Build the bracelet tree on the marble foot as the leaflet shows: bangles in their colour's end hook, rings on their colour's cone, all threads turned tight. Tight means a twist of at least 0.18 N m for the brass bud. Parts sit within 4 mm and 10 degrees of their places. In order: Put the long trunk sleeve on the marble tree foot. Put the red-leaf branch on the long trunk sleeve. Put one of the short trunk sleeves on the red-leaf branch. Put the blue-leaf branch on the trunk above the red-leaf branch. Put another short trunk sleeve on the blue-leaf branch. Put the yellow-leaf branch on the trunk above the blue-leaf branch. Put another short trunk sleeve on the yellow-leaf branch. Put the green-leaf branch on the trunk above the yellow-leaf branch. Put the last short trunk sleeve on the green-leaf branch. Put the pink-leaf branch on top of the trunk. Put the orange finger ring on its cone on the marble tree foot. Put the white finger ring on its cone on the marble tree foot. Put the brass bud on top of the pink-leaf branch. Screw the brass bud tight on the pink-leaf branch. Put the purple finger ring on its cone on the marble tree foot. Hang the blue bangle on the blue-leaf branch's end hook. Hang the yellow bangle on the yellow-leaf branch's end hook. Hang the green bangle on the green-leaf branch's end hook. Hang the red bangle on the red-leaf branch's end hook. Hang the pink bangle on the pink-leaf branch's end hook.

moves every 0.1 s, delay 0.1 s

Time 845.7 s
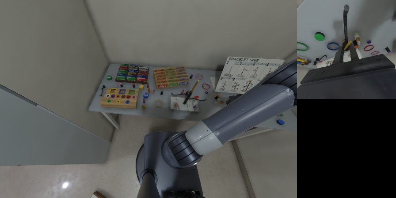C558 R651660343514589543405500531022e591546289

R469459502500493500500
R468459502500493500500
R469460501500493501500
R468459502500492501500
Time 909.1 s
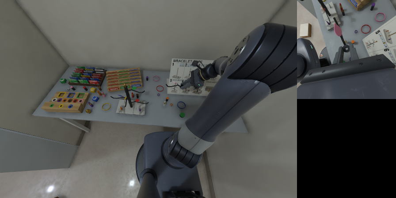C558 R550624353442580512520500598022e552528285

R453472495
R453473495
R455473496500501501500
R455473496
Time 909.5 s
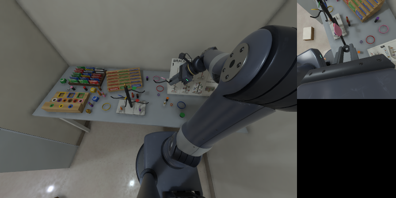C558 R529612351442580513521500598022e542524272

R453474496
R452477495
R451480495
R449485496
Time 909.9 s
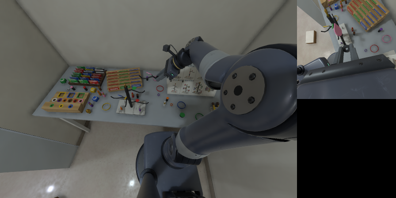C558 R510603349441580513522500598022e539524265

R448491496
R446496496
R447501496
R448505496
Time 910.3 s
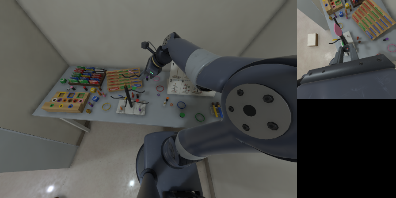C558 R484600347441580513521500598022e538524263

R452506496501501500500
R461506497
R472504498500500501500
R486502500
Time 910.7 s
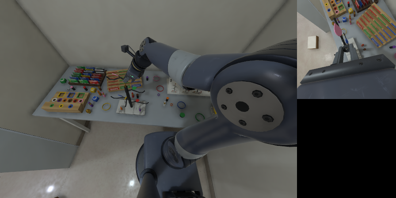C558 R466602345442580513522500598022e536524267

hold
R500500500
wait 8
R502499500
hold
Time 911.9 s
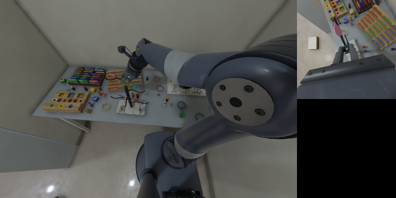C558 R465602345441580513522500598022e536524268

hold
hold
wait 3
R501505500500501500500
R501511500
